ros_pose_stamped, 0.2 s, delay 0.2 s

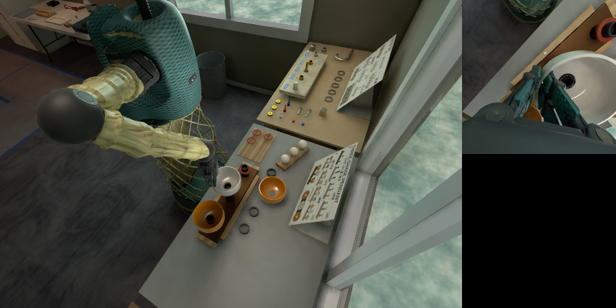R 432 -334 219, -3 -1 -100, 90 43 -3, 8. Base. Camera 828 -752 1144, -33 51 -80, 90 43 -10
pose: {position: {x: 0.4320, y: -0.3341, z: 0.2187}, orientation: {x: -0.533, y: -0.846, z: 0.011, w: 0.009}}
gripper: {position: 0.0084}
base: {forward: 0.0000, left: 0.0000, turn_left: 0.000}

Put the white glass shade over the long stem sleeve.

pose: {position: {x: 0.4322, y: -0.3340, z: 0.2094}, orientation: {x: -0.533, y: -0.846, z: 0.007, w: 0.007}}
gripper: {position: 0.0000}
